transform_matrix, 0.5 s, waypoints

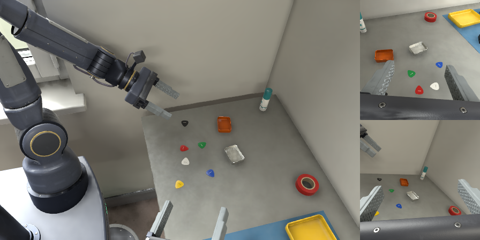R 378 -110 253, 56 83 -7, 77 -49 41, 110. L 407 239 182, 77 -42 -48, -47 -88 3, 75. Camera 289 -330 810, 16 62 -77, 97 -23 1
right matrix: -0.304 0.772 0.558 0.378 0.283 -0.486 0.827 -0.110 0.910 0.410 -0.071 0.253; gripper: 0.110
left matrix: 0.440 -0.467 0.767 0.407 -0.205 -0.884 -0.421 0.239 0.874 0.028 -0.485 0.182; gripper: 0.075

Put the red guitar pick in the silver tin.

right matrix: -0.305 0.772 0.558 0.378 0.283 -0.486 0.827 -0.109 0.909 0.410 -0.070 0.253
left matrix: 0.648 -0.393 0.653 0.391 -0.114 -0.897 -0.426 0.248 0.753 0.202 -0.626 0.081
